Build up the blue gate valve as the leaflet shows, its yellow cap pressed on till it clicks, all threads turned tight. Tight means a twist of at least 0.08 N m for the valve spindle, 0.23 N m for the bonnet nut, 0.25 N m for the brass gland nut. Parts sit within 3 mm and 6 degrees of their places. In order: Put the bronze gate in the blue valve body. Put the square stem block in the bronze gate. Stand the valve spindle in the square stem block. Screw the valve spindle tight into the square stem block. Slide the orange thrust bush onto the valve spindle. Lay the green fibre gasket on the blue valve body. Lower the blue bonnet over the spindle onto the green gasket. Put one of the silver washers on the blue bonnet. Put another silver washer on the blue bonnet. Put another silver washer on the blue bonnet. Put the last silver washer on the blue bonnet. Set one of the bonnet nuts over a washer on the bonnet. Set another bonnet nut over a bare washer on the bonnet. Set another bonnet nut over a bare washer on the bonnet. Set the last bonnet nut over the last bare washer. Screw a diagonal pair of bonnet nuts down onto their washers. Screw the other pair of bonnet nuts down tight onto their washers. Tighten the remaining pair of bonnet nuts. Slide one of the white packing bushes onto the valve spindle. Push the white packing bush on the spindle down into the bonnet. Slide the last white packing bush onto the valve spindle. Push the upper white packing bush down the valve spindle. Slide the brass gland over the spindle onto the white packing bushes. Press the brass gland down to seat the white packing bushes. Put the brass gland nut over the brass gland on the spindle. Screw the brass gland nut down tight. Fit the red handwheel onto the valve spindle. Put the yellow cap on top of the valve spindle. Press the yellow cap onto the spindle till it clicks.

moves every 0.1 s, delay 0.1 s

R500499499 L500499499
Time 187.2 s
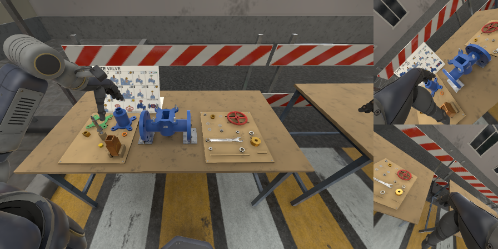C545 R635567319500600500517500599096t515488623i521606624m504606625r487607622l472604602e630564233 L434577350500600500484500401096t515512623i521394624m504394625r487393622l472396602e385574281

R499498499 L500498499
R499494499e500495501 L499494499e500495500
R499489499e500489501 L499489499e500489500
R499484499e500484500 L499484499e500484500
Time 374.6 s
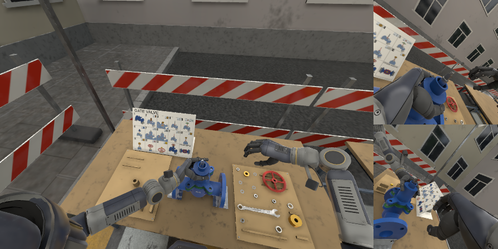C545 R569628328462589524425455547040t515519625i521574626m504575625r488575622l473577609e601619234 L522646325597524496496501400061t513488623i520405627m503420626r488410621l473408608e407620259

L499504499r500504500
L499504499r500495500
L499503499
L499502498
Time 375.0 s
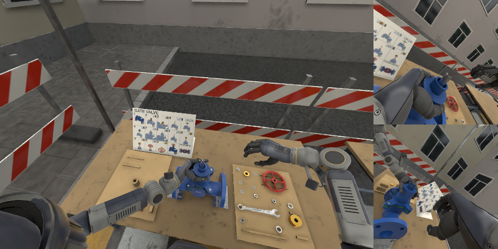C545 R569628328462589524425455547040t515519625i521574626m504575625r488575622l473577609e601619234 L522648325597524496496501400061t513488623i520405627m503420626r488412622l473408608e407620261

L499501498r500504500
L499499499r500508500
Lr500504500
Lr500496500
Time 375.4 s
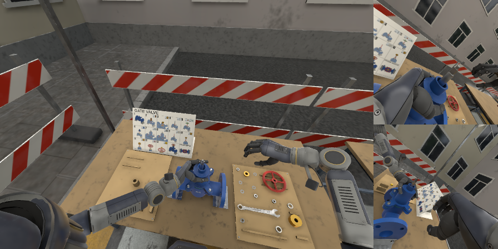C545 R569628328462589524425455547040t515519625i521574626m504575625r488575622l473577609e601619234 L522650325597524496496501400061t514488623i520405627m503420626r488415622l473408608e407620261

hold
hold
Lr500501500
Lr500505500
hold
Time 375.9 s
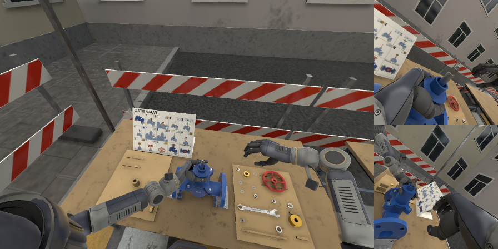C545 R569628328462589524425455547040t515519625i521574626m504575625r488575622l473577609e601619234 L522650325597524496496501400061t514488623i520405627m503420626r488411622l473408608e407620261

Lr500497500
L499500498500500499500t509454487i500517502m500507499r500497500
Lt503484498i500506501m500503499r500499500
L499500499500500501500t500501500i500499500m500499500l500499500
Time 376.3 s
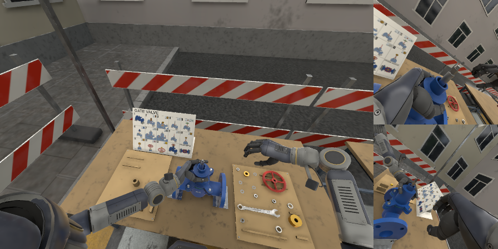C545 R569628328462589524425455547040t515519625i521574626m504575625r488575622l473577609e601619234 L522650325597523496496501400061t514488623i520404627m503420626r488412622l473408608e407620262

Lt500502500i500499500m500498500r500499500l500498499
L499500498t500502500m500496500r500498500l500497499
Lt500502500m500496500r500496500l500496498
Lt501516500i501497499m501483500r500489500l500492496
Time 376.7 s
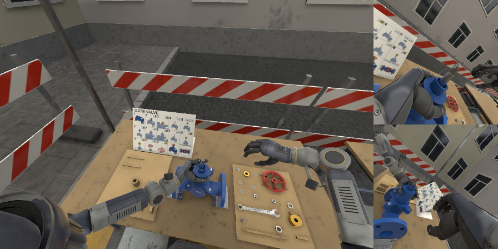C545 R569628328462589524425455547040t515519625i521574626m504575625r488575622l473577609e601619235 L522650325597523496496501400067t514492623i520402626m502418626r488411622l473408608e407620262

Lt501522499i501494498m501477500r500486500l500492496
Lt501517499i501492497r500489500
Lt501506499i501491497r500492500l499493496
Li501492497l499494497
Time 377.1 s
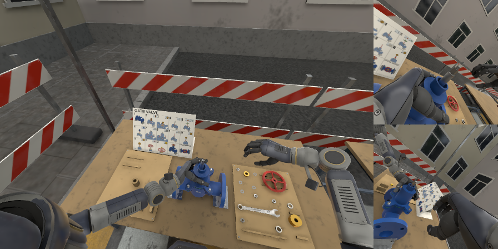C545 R569628328462589524425455547040t515519625i521574626m504575625r488575622l473577609e601619235 L522650325597523496496501400096t514513623i521399626m503396626r488397622l473401605e407620262

hold
Li500499500
Li499500500
hold
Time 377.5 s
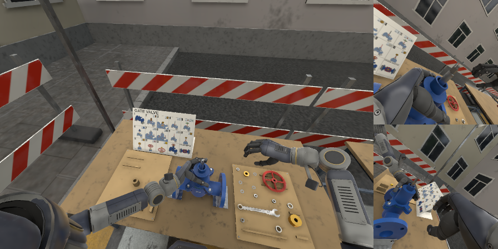C545 R569628328462589524425454547040t515519625i521574626m504575625r488575622l473577609e601619235 L522650325597523496496501400096t515512623i521394624m503394626r487393622l472396602e407620262

Li500501500
hold
hold
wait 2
L498499499
